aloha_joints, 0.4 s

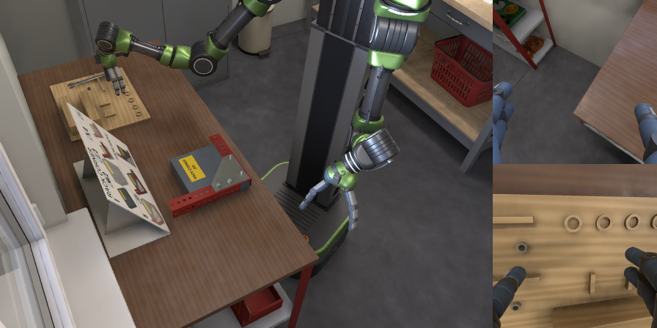R joints 49 30 82 -25 -93 -127, 436 -669 67, 7 16 -98, 29 94 18, 107, tips 0 -63 146, 12 62 147, -12 62 147. L joints 28 3 134 49 -108 80, 512 336 192, 62 16 -77, 12 -99 -11, 126, tips 0 75 145, 12 -74 147, -12 -74 147. Torso joints 597. Base. Camera 1267 600 1229, -54 -39 -74, -63 78 4
[0.490, 0.054, 2.337, 0.847, -1.883, 1.401, 1.00, 0.000, 0.075, 0.145, 0.012, -0.074, 0.147, -0.012, -0.074, 0.147, 0.860, 0.515, 1.426, -0.428, -1.627, -2.214, 0.85, 0.000, -0.063, 0.146, 0.012, 0.062, 0.147, -0.012, 0.062, 0.147, 0.597, 0.000, 0.000, 0.000]

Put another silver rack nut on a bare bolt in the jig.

[0.490, 0.053, 2.338, 0.847, -1.883, 1.401, 1.00, 0.000, 0.075, 0.145, 0.012, -0.074, 0.147, -0.012, -0.074, 0.147, 0.884, 0.595, 1.283, -0.348, -1.351, -2.473, 0.59, 0.000, -0.045, 0.144, 0.012, 0.044, 0.146, -0.012, 0.043, 0.145, 0.597, 0.000, 0.000, 0.000]
